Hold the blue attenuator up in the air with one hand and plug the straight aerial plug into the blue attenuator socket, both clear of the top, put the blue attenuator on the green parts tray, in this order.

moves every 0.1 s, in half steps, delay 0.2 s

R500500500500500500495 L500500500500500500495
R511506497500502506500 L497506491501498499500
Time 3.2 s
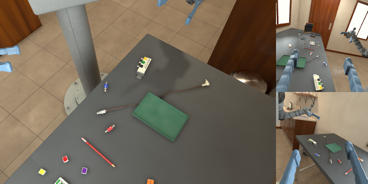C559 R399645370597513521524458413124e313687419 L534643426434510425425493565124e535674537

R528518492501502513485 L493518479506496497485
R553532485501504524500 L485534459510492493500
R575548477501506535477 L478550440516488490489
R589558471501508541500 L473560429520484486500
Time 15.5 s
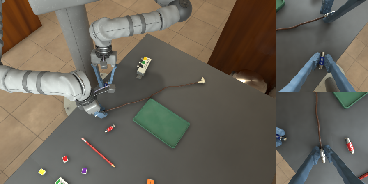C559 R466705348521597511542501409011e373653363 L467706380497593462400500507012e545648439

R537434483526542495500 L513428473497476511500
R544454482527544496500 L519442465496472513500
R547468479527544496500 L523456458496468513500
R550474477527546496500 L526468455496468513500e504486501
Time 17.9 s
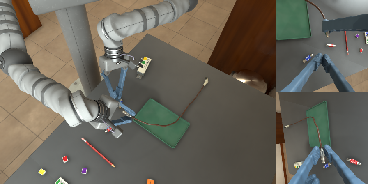C559 R495683334554579529455556430011e397650368 L481682353501588453421471445000e546633435

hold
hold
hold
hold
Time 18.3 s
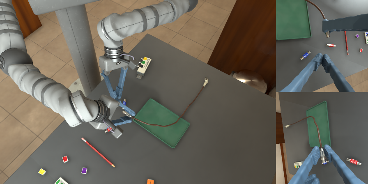C559 R495683334554579529455556430011e397650368 L481683353501588453421471445000e546633435

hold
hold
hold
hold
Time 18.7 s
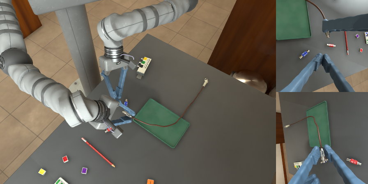C559 R495683334554579529455556430011e397650368 L481683353501588453421471445000e546633435

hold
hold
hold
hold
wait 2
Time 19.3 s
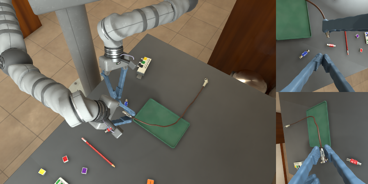C559 R495683334554579529455556430011e397650368 L481682353501588453421471445000e546633435

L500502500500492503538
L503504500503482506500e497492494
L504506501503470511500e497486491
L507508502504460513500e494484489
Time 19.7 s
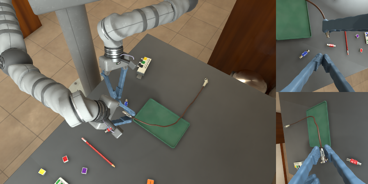C559 R495683334554579529455556430011e397650368 L481683353501588453422471445000e546633435

L507508502504454516500e494480489
L508508500504450516500e492482486
L507510502504448516500e492474486
L507510502505448517500e492480486
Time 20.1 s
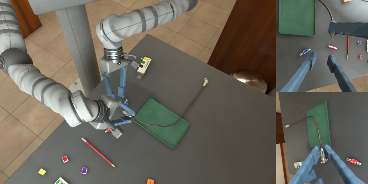C559 R495683334554579529455556430011e397650368 L482684353504589455435468431038e546631433

L508510500505448517500e492490489
L510510502504448518500e493490490
L508510503504450516500e493488490
L508510503504450516500e493492490
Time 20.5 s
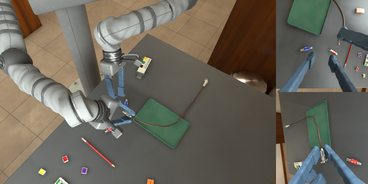C559 R495683334554579529455556430011e397650368 L483685353508591458459465416038e544628431

L507510502504450516500
L507510502505448517500e492500491
L507510502504448518500e492494491
L507510502505448517500
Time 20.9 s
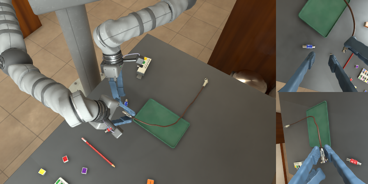C559 R495683334554579529455556430011e397650368 L485687354510592463486464408038e543627430

L507510502504450516500
L507510502504450516500
L507510502503450517500
L507510502503448517500
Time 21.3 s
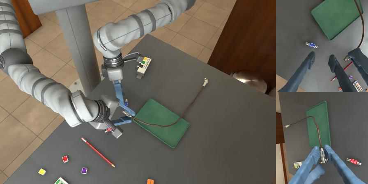C559 R495683334554579529455556430011e397650368 L486688354511594468515467407038e542627429

L507510502505448517500
L506510503505448517500
L506510503505448517500
L506512503504448516500
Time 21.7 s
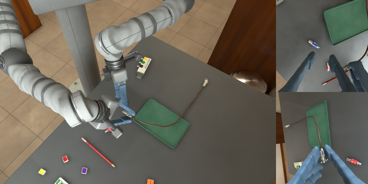C559 R495683334554579529455556430011e397650368 L487690354511596473542471414038e541630428

L507512502504450516500
L507512502504450516500
L507512502503450517500
L507512502503448517500
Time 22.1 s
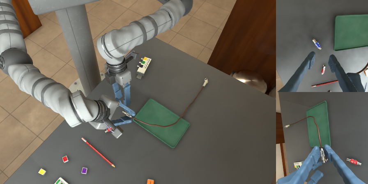C559 R495683334554579529455556430011e397650368 L488691354509597478566478429038e540634428

L507514502504448518500
L506516500505448517500
L506516500505450517500
L503518500504450516500
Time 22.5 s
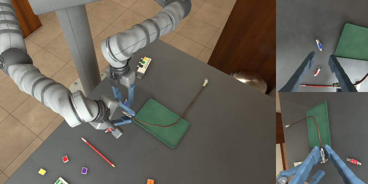C559 R495683334554579529455556430011e397650368 L489693355506598482585486449038e540638429

L503522500503454514500
L501528499504460513500e490544510
L501526499501470510500e487548510
L499524499501478507500e486546508
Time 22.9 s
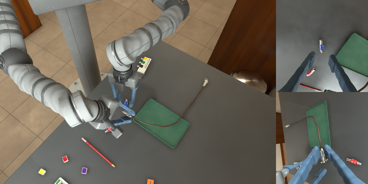C559 R495683334554579529455556430011e397650368 L489696355501599485596495473038e539642430

L499514499501486504500e489534506
L499508499e491518503
hold
hold
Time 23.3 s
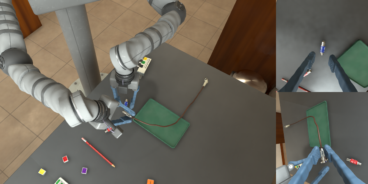C559 R495683334554579529455556430011e397650368 L489699354499599486599499487038e537649431

hold
L500510503500498500483
L499520504499496501500e493528510
L499532504e491536511
L499536504e490536513
